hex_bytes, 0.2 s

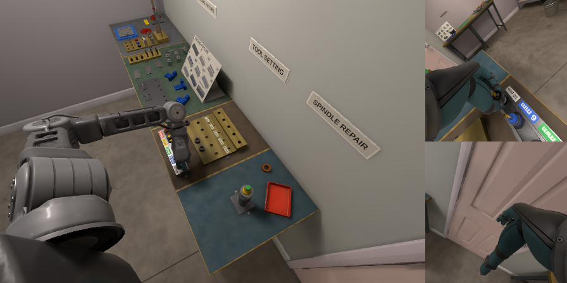R 345 297 -345, 0 100 0, 89 0 45, 96, tips 15 -12 123, 21 106 124, 4 106 125, -13 107 122. L -128 714 377, 0 100 1, -23 0 97, 18, tips 16 -30 124, 24 -63 125, 6 -62 124, -10 -43 56. Base. Head 63 56. Camera 782, 0 83 56, 100 0 0

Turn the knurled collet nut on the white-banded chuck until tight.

8008008008008008000008008008008008008008008008008008008007FC80A80C81781AC48F7A7F883981B8087DC8168017DE815800800800800800800800800
